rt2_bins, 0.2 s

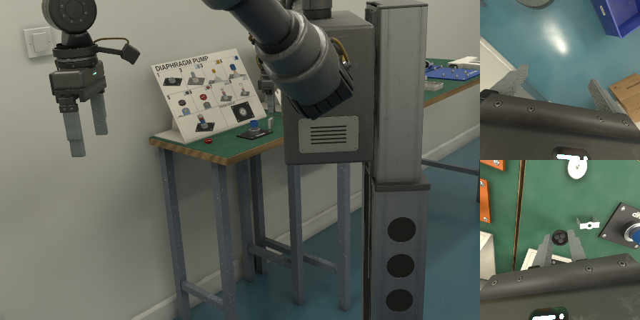R 172 -808 57, 0 0 -100, 16 99 0, 28. L 454 357 315, 0 0 -100, 0 100 0, 110. Base. Camera 133 1213 563, 8 -94 -33, -100 -6 -7

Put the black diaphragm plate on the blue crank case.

0 140 155 140 128 128 105 254 128 128 128 128 128 128 0 128 128 128
